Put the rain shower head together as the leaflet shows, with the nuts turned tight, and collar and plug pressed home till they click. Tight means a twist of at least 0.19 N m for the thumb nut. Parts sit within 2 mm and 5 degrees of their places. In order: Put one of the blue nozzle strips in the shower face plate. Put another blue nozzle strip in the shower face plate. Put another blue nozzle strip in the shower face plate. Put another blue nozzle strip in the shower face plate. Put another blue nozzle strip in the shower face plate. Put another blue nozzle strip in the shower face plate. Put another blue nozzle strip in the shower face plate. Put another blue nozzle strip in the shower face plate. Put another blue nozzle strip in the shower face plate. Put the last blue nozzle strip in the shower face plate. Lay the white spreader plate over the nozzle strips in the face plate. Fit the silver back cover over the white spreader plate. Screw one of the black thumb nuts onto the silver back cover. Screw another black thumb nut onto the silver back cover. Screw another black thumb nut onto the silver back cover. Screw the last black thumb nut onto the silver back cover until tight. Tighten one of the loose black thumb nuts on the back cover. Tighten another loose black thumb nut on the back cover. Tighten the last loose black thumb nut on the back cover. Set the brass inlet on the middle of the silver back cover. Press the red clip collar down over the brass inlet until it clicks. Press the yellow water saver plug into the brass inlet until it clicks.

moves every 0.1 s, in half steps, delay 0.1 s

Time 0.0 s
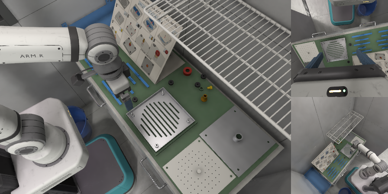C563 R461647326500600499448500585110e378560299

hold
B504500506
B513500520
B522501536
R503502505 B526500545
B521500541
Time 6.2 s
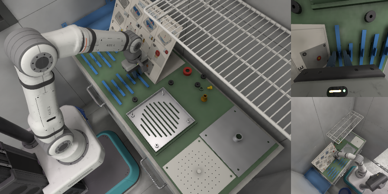C563 R467712387500600500420500440022e415599333

R500500500500500500478
hold
hold
hold
hold
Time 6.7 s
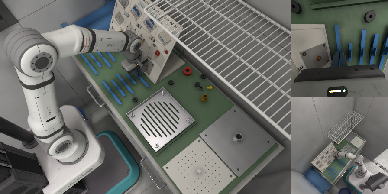C563 R467712387500600500420500440003e415599333

hold
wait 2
R500486500
R501468496
R507448483
R517438466
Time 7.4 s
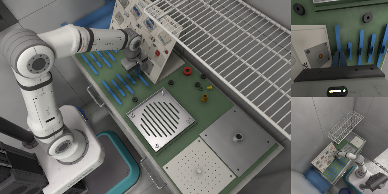C563 R467706385500600500420500440003e412598330

R530454438
R541478417
R545496407
R545500405
R545500405
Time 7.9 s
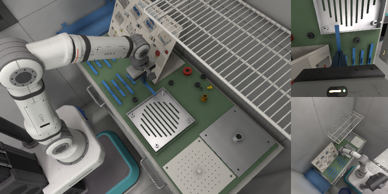C563 R477700365500600501420500440003e411595321

R547500406
R545500405
R545502405
R545502407
R542506415
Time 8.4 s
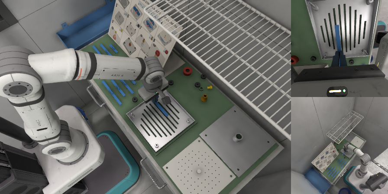C563 R490700338499600501420500440003e413595315

R532520435
R521534454
R512540476
R504534493
R500520500
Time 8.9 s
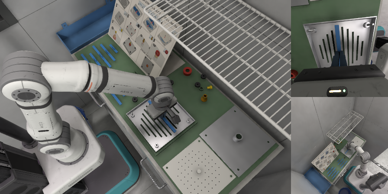C563 R494708330500600500420500440003e420597313

hold
hold
hold
R501506503
R501512504
R499516504
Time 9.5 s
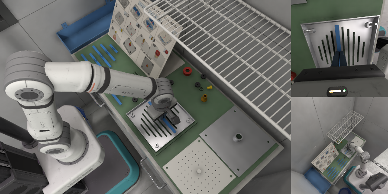C563 R494710331500600500420500440003e421598314

R499514502
R500510500
R500508500
R500506500
R500506500500500500500
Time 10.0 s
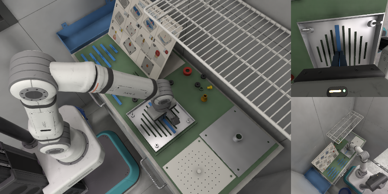C563 R494712331500600500420500440003e423598314

hold
hold
R500500500500500500510
R500500500500500500507
hold
hold
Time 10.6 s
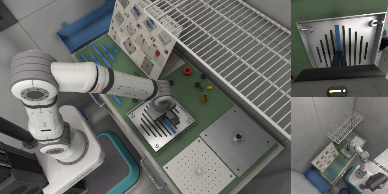C563 R494713331500600500420500440009e423598314

hold
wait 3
R500484500
R496468505500500500512
R479460525
R459464550
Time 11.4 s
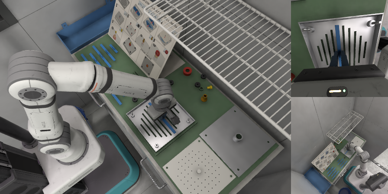C563 R493709332500600500420500440012e419597314

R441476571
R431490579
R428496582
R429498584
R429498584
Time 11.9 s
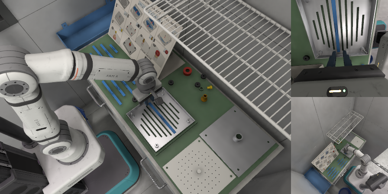C563 R475704353500600500420500440021e408594317

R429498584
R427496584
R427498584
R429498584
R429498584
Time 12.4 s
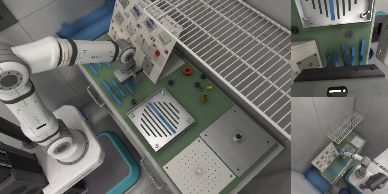C563 R458704373501600500420500440021e402594320

R429498584
R427498584
R428498586
R428498586
R429498584
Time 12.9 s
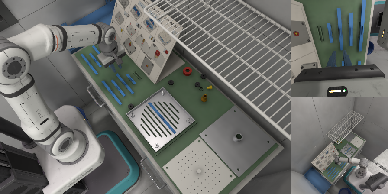C563 R438703397501600500420500440021e401595328

R429498584
R429498582
R435500578
R451500560
R469500538
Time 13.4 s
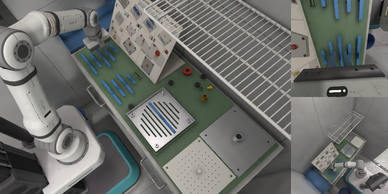C563 R421702416501600500420501440021e399598340

R484500518
hold
hold
hold
hold
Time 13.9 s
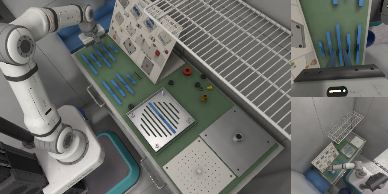C563 R419702419500600500420500440021e398599341

R501514498
R503528497
R504536495
R501534496
R499528497
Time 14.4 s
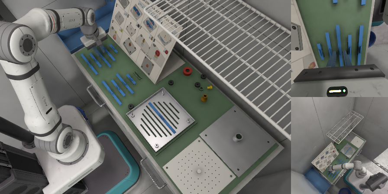C563 R420708418500600500420500440021e399600344

R500522500
R500512500
hold
hold
R500500500499500502478
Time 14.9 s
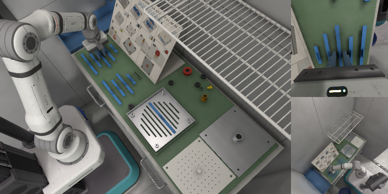C563 R419712418500600500420500440021e400600345

hold
hold
hold
hold
hold
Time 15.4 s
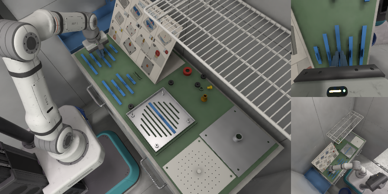C563 R419712418499600500420499440003e400600345

hold
hold
R500484500
R503466497
R514444481
R529438463
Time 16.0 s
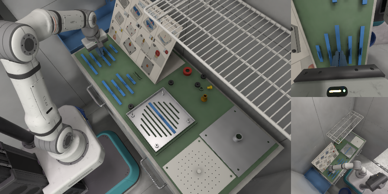C563 R421704416499600500420500440003e399599341

R549454440
R562482423
R567496414
R568500413
R568500413499500497500
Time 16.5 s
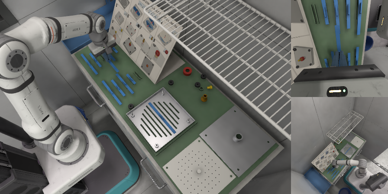C563 R438700395499600500420499440003e399595327

R570500413
R570500413
R570500413
R570500413
R570500413
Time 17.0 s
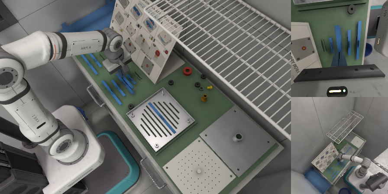C563 R454700374499600500420500440003e400593318

R570500413
R570500413
R568500413
R568502413
R570502413
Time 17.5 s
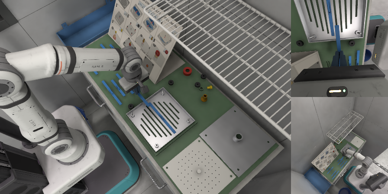C563 R471700352499600501420500440003e403593314

R572500414
R569500415
R564504418
R551518434
R536534455
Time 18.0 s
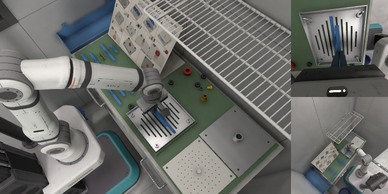C563 R488701331499600501420500440003e412595312

R520540477
R509536490
R501522498
R500508500
hold
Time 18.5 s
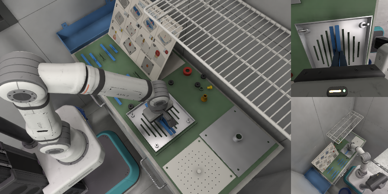C563 R490709328499600500420499440003e417596313

hold
R500506500
R499512502
R499516502
R500514500
R501512498
